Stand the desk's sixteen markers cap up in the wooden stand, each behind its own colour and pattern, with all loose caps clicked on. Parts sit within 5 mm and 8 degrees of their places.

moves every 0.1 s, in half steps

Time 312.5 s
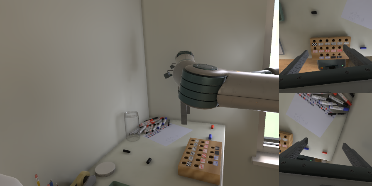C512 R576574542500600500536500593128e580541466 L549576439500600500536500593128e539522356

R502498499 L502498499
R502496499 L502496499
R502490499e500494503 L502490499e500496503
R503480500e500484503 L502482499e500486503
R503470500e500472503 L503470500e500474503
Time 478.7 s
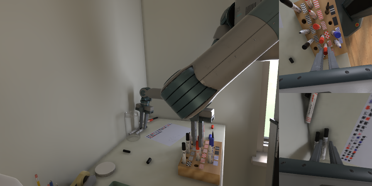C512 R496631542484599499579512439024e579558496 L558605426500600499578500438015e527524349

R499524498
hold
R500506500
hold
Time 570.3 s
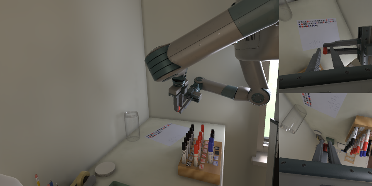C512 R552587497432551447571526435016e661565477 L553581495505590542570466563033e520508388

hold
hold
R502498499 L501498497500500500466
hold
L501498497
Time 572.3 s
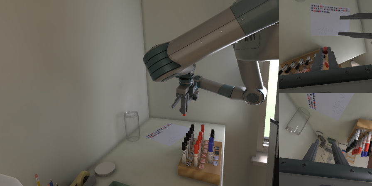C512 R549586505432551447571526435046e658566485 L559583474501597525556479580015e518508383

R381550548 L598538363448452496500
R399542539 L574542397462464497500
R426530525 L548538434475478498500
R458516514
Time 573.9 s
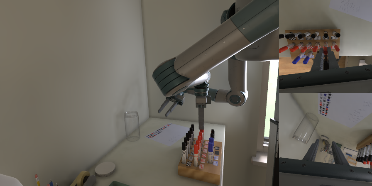C512 R530595513432552447571526435046e641569494 L573598454501600500534500594015e525520385

L500520496
L501516497
L503510503
L506506508
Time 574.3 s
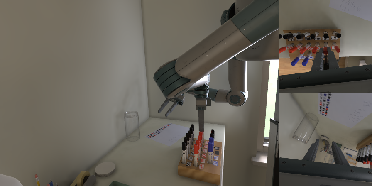C512 R530595513432552447571526435046e641569494 L573600454501600500534499594015e526521384

L507506512e504498520
L505506513
hold
hold
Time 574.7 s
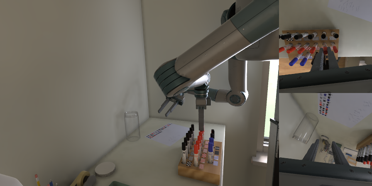C512 R530595513432552447571526435046e641569494 L573600456500600500535500594015e526520387

L500510496
L500512489
L499508487
L499508487
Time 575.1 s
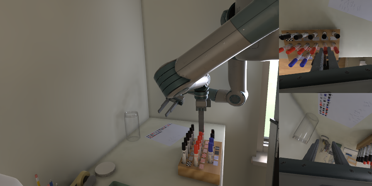C512 R530595513432552447571526435046e641569494 L573602455501600500534500594015e526521386

hold
hold
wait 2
L501508497
L501516497
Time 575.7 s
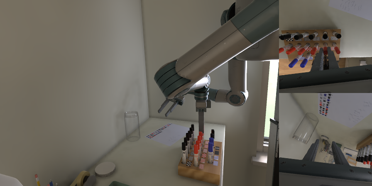C512 R530595513432552447571526435046e641569494 L573602455501600500535500594015e526521385

L501522497
L501524497
hold
hold
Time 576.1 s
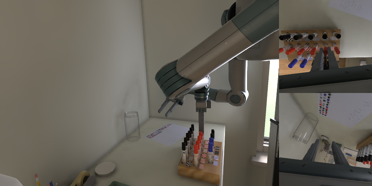C512 R530595513432551447571526435046e641569494 L573603455500600500535500594015e527522385

L500514496
L500508496
L500506496
hold
hold
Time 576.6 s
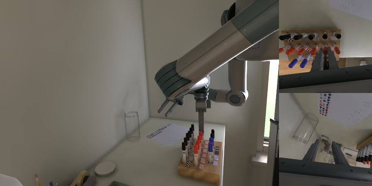C512 R530595513432552447571526435046e640569494 L573603455501600500535500594015e527522385

hold
L502498499
hold
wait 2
L501500497500500500515
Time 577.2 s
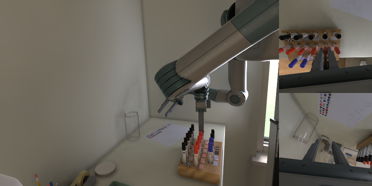C512 R530595513432552447571526435046e641569494 L573603455501600500535500594015e527522385

hold
hold
hold
L502494499
L501484497501500502500
